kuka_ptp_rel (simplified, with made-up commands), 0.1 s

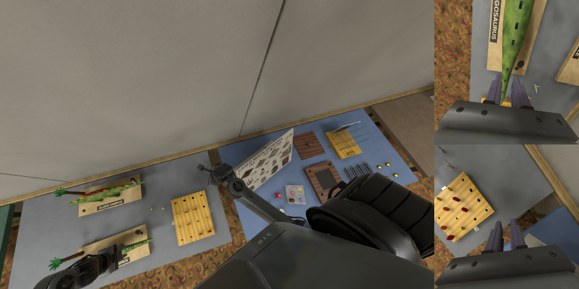R joints -23 -4 -22 113 15 -77 138, 324 -67 189, 21 21 -96, 71 -70 0, 18. L joints 30 79 -78 102 -44 -18 -2, 269 470 167, 0 0 -100, 96 -26 0, 23. Torso joints 706. Base. Camera 206 -31 994, 30 -20 -93, -56 -83 0

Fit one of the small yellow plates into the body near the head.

L: PTP_REL {A1 -0.69, A2 -1.70, A3 -0.21, A4 1.87, A5 -0.11, A6 -3.05, A7 1.90}
